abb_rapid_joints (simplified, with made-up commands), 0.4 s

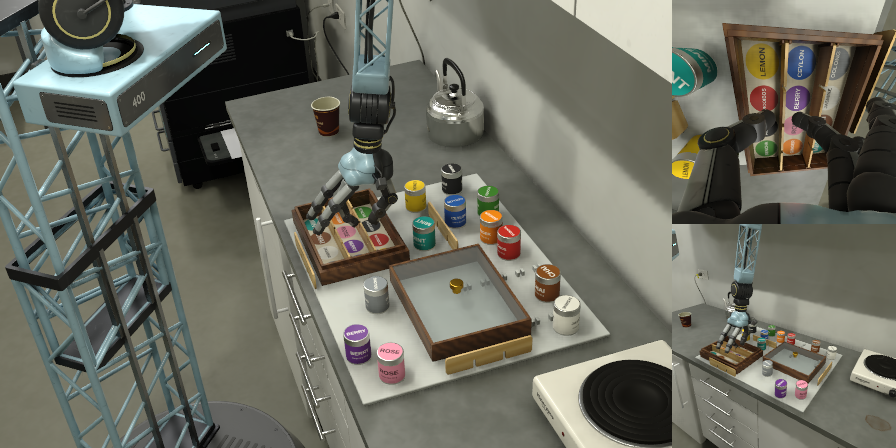R joints -38 73 11 111 -67 10 -110, 368 356 84, -11 -8 -99, -77 -63 13, 22, tips 0 -24 175, 30 111 167, 0 21 178, -30 111 167. Torso joints 917. Base. Camera 1079 -1109 1204, -39 72 -57, 91 41 -10
MoveAbsJ [-38.0,72.8,10.6,111.2,-67.4,10.2,-109.8], v10, fine, tool0;
g_MoveTo 21.7;
Set_thumb [0.0,-24.0,175.3];
Set_index [30.3,111.0,167.4];
Set_middle [0.0,20.9,177.6];
Set_ring [-30.3,111.0,167.4];
Set_torso [916.8];
Set_base [0.0,0.0,0.0];

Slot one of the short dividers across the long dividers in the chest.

MoveAbsJ [-26.7,71.2,19.6,107.4,-63.5,21.3,-122.0], v200, fine, tool0;
g_MoveTo 20.7;
Set_thumb [0.0,-23.1,176.0];
Set_index [30.3,124.8,157.5];
Set_middle [0.0,21.3,178.2];
Set_ring [-30.3,124.2,157.0];
